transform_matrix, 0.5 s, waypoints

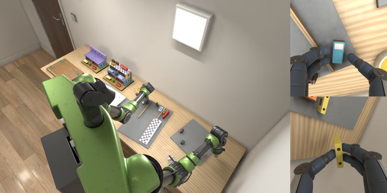R 705 -187 1018, 49 5 -87, 72 54 44, 6, tips 0 -11 144, 12 11 146, -12 11 146. L 572 520 896, 0 0 -100, 13 99 0, 32, tips 0 25 145, 12 -24 147, -12 -24 146. Base. Camera -18 -397 2233, 35 54 -76, 84 -54 1
right matrix: -0.495 0.717 0.490 0.705 0.837 0.544 0.050 -0.187 -0.231 0.435 -0.870 1.018; gripper: 0.006; thumb: 0.000 -0.011 0.144; index: 0.012 0.011 0.146; middle: -0.012 0.011 0.146
left matrix: -0.991 0.135 -0.001 0.572 0.135 0.991 0.004 0.520 0.002 0.003 -1.000 0.896; gripper: 0.032; thumb: 0.000 0.025 0.145; index: 0.012 -0.024 0.147; middle: -0.012 -0.024 0.146
base: 0.000 0.000 0.000

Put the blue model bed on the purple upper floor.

right gripper: 0.000; thumb: 0.000 0.009 0.134; index: 0.012 -0.008 0.136; middle: -0.012 -0.008 0.136
left matrix: -0.991 0.135 -0.001 0.571 0.135 0.991 0.004 0.520 0.002 0.003 -1.000 0.868; thumb: 0.000 0.026 0.145; index: 0.012 -0.024 0.146
